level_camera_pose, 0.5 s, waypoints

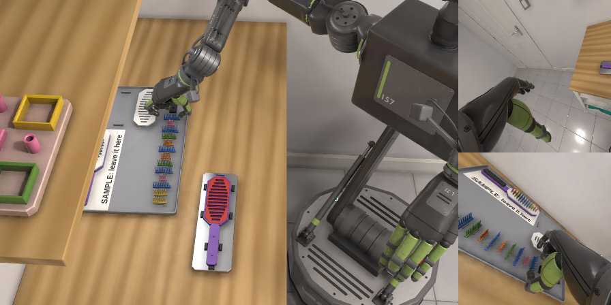R -175 1050 944, 0 100 0, -100 0 6, 34, tips 15 13 110, 15 81 111, 6 43 74, -10 40 66, -22 39 60. L 277 736 394, 0 100 0, 70 0 71, 96, tips 15 12 123, 21 -106 124, 4 -106 125, -13 -107 122, -28 -104 102. Base. Camera 1087, -1 79 61, 100 1 0
R456763486500600500400500506034t500500500i500500500m500500500r500500500l500500500 L569684348500600500570500571096t500500500i500500500m500500500r500500500l500500500 B500500500

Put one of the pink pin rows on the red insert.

Ri500501500m500500499r500500499
